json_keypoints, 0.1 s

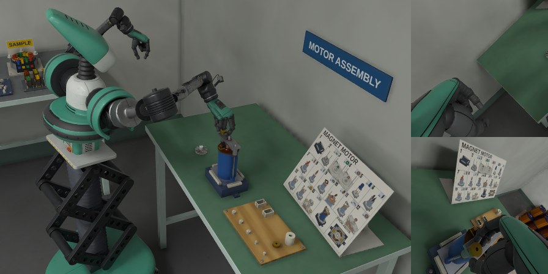R 399 -426 233, -1 0 -100, 23 -97 0, 28, tips 14 25 124, 24 68 125, 6 68 125, -10 40 63, -22 40 57. L 410 183 338, -1 0 -100, -91 42 1, 8, tips 15 -31 124, 15 -63 126, 7 -44 74, -10 -40 66, -22 -39 59. Base. Camera -630 -1512 1161, 55 64 -54, 77 -64 3
{"right": {"points": [400.0, -426.7, 352.9, 393.6, -403.3, 232.9, 404.7, -449.7, 232.8], "thumb": [14.5, 25.3, 124.3], "index": [23.9, 67.7, 124.9], "middle": [6.4, 68.1, 125.1], "ring": [-10.0, 39.7, 63.2], "little": [-21.7, 39.6, 56.8]}, "left": {"points": [411.1, 183.1, 458.3, 397.5, 189.0, 338.4, 422.6, 177.5, 338.2], "thumb": [15.4, -31.0, 124.1], "index": [15.3, -63.3, 125.5], "middle": [6.7, -43.9, 74.3], "ring": [-9.7, -40.3, 66.2], "little": [-21.6, -39.2, 59.3]}, "base": [0.0, 0.0, 0.000]}

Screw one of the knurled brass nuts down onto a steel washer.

{"right": {"points": [401.9, -423.9, 352.4, 385.6, -405.9, 232.5, 416.4, -442.1, 232.4], "thumb": [14.8, 25.6, 124.3], "index": [23.8, 67.8, 124.9], "middle": [6.4, 68.1, 125.0], "ring": [-10.1, 39.8, 65.2], "little": [-21.7, 39.2, 58.2]}, "left": {"points": [411.3, 182.8, 458.3, 397.9, 188.8, 338.4, 422.7, 177.4, 338.2], "thumb": [15.4, -31.3, 124.2], "index": [14.8, -62.4, 125.0], "ring": [-9.6, -40.3, 66.1], "little": [-21.2, -38.9, 58.7]}}
